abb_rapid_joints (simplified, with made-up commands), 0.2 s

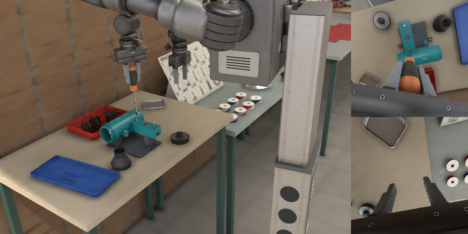R joints 89 44 -114 107 -66 -7 -18, 470 -321 151, 0 1 -100, -19 -98 0, 56. L joints 104 1 -111 93 -69 14 144, 500 24 272, -1 0 -100, 60 80 -1, 29. Torso joints 885. Base. Camera -276 1201 791, 41 -80 -44, -90 -44 -4
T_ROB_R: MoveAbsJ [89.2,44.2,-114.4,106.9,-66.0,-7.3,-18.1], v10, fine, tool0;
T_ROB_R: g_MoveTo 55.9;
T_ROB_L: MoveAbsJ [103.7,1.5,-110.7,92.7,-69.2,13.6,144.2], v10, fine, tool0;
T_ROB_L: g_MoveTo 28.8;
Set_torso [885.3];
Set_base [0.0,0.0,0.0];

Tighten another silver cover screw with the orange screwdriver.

T_ROB_L: MoveAbsJ [103.5,1.6,-110.7,92.7,-69.2,13.4,144.5], v10, fine, tool0;
T_ROB_L: g_MoveTo 0.2;
